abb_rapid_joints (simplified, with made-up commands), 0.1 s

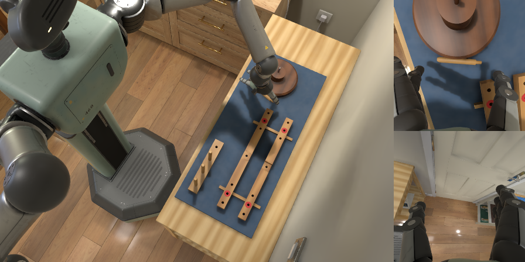R joints 137 1 105 138 77 -16 -159, 445 -491 455, 74 -11 -66, 17 -92 34, 126, tips 0 -75 145, 23 74 147, 0 74 147, -23 74 147. L joints 78 59 -116 88 -59 -22 -73, 481 490 75, 6 30 -95, 97 -23 -1, 126, tips 0 75 145, 23 -101 130, 0 -74 146, -23 -101 130. Torso joints 886. Base. Camera 614 -245 1417, -19 30 -93, 86 51 -1
T_ROB_R: MoveAbsJ [136.9,1.2,104.8,137.7,76.6,-16.3,-158.9], v10, fine, tool0;
T_ROB_R: g_MoveTo 126.1;
T_ROB_R: Set_thumb [0.0,-75.3,145.1];
T_ROB_R: Set_index [23.0,73.6,146.7];
T_ROB_R: Set_middle [0.0,73.6,146.7];
T_ROB_R: Set_ring [-23.0,73.6,146.7];
T_ROB_L: MoveAbsJ [77.7,58.6,-115.7,87.8,-59.0,-22.2,-73.3], v10, fine, tool0;
T_ROB_L: g_MoveTo 126.1;
T_ROB_L: Set_thumb [0.0,75.4,144.7];
T_ROB_L: Set_index [23.0,-101.4,130.4];
T_ROB_L: Set_middle [0.0,-74.3,146.3];
T_ROB_L: Set_ring [-23.0,-101.4,130.4];
Set_torso [885.6];
Set_base [0.0,0.0,0.0];

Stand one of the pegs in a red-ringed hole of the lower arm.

T_ROB_L: MoveAbsJ [75.1,57.7,-116.1,84.5,-54.9,-21.9,-75.4], v150, fine, tool0;
T_ROB_L: Set_thumb [0.0,76.3,144.8];
T_ROB_L: Set_index [23.0,-102.4,129.5];
T_ROB_L: Set_middle [0.0,-74.9,146.5];
T_ROB_L: Set_ring [-23.0,-102.4,129.5];
Set_base [0.2,-0.2,0.0];
